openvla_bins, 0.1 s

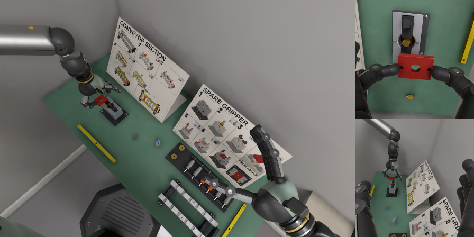R 122 82 405, -65 -70 28, 74 -67 4, 126, tips 0 -75 145, 23 74 147, 0 74 147, -23 74 147. L -332 -81 810, 0 43 90, -66 68 -33, 41, tips 0 31 129, 23 -82 143, 0 -27 131, -23 -81 144. Base. Camera 888, 11 -37 -92

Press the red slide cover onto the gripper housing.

128 128 128 128 128 128 255 128 128 128 128 128 128 128 128 128 128 128 128 133 130 130 128 128 128 52 128 128 128 128 129 129 128 128 128 128 128 128 128 128 128
